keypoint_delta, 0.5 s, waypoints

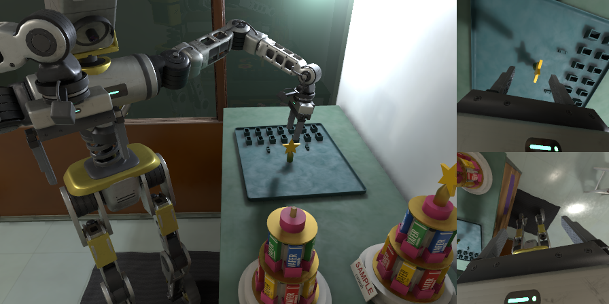R -244 305 438, 0 100 0, -82 0 -57, 110. L 217 558 977, -17 98 -2, -11 0 99, 70. Base. Camera 1525, -1 55 84, 100 2 0

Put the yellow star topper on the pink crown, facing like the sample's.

R500500500 L504518519504500502499501502 B500500500
